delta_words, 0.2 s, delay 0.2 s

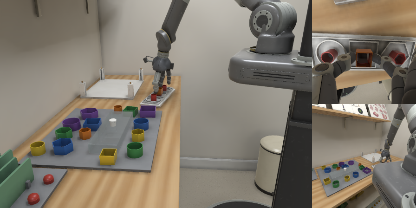R 9 410 1377, -14 98 11, 33 -6 94, 34, tips 0 -30 176, 30 114 166, 0 27 178, -30 108 169. Camera 472, 0 35 94, 100 1 0

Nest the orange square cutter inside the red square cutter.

R down 11 tipaway 0 close 15t500505499i500501500m500493498r500500500
